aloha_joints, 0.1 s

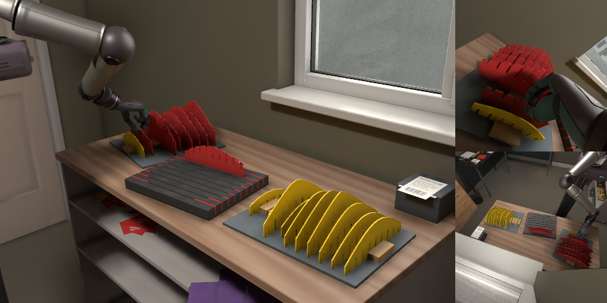R joints 33 112 54 98 5 -72 -66, 547 114 91, 24 -4 -97, 96 -16 24, 9, tips 15 35 124, 23 59 125, 6 59 125, -10 40 66, -21 39 59. Torso joints 931. Base. Camera -291 -1329 632, 61 70 -37, 75 -67 -4
[0.570, 1.947, 0.937, 1.706, 0.079, -1.250, -1.152, 0.09, 0.015, 0.035, 0.124, 0.023, 0.059, 0.125, 0.006, 0.059, 0.125, -0.010, 0.040, 0.066, -0.021, 0.039, 0.059, 0.931, 0.000, 0.000, 0.000]

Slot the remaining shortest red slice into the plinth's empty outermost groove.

[0.548, 1.950, 0.911, 1.675, 0.072, -1.236, -1.116, 0.01, 0.015, 0.039, 0.124, 0.023, 0.056, 0.125, 0.006, 0.055, 0.125, -0.010, 0.040, 0.066, -0.021, 0.040, 0.059, 0.932, 0.000, 0.000, 0.000]
